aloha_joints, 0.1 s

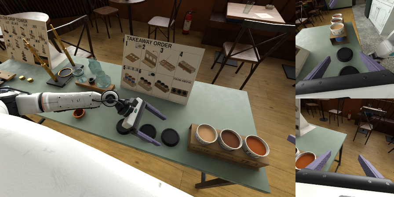R joints -17 51 22 105 -103 48 -27, 509 -444 137, 77 26 -58, 32 -95 -1, 110. L joints 34 57 -66 111 -81 38 -59, 376 68 56, 9 -80 -60, -99 -11 0, 116. Torso joints 374. Base. Head 23 52. Camera 139 29 576, 57 24 -78, 39 -92 0
[0.585, 0.990, -1.146, 1.931, -1.418, 0.655, -1.025, 0.90, -0.304, 0.894, 0.381, 1.826, -1.803, 0.836, -0.472, 0.86, 0.374, 0.000, 0.000, 0.000, 0.398, 0.902]

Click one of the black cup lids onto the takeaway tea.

[0.588, 0.916, -1.177, 1.888, -1.488, 0.633, -0.984, 0.90, -0.304, 0.894, 0.381, 1.827, -1.803, 0.836, -0.472, 0.86, 0.374, 0.000, 0.000, 0.000, 0.396, 0.901]
